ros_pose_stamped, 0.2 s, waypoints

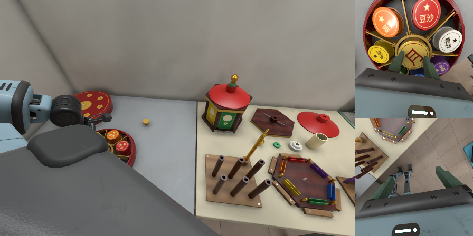R 389 -290 282, 1 1 -100, 0 -100 -1, 110. L 234 466 59, 0 0 -100, -57 -82 0, 50. Base. Head 34 46. Camera 168 45 541, 57 39 -72, 56 -83 0
right_pose: {position: {x: 0.3894, y: -0.2902, z: 0.2820}, orientation: {x: -1.000, y: 0.000, z: -0.004, w: 0.003}}
right_gripper: {position: 0.1100}
left_pose: {position: {x: 0.2338, y: 0.4663, z: 0.0589}, orientation: {x: -0.955, y: 0.297, z: 0.001, w: 0.002}}
left_gripper: {position: 0.0497}
base: {forward: 0.0000, left: 0.0000, turn_left: 0.000}
head: {pan: 0.597, tilt: 0.804}

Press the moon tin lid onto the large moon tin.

right_pose: {position: {x: 0.3892, y: -0.2900, z: 0.2819}, orientation: {x: -1.000, y: 0.000, z: -0.004, w: 0.003}}
left_pose: {position: {x: 0.2338, y: 0.4663, z: 0.0479}, orientation: {x: -0.955, y: 0.297, z: 0.001, w: 0.002}}
base: {forward: 0.0001, left: 0.0001, turn_left: 0.000}
head: {pan: 0.595, tilt: 0.803}
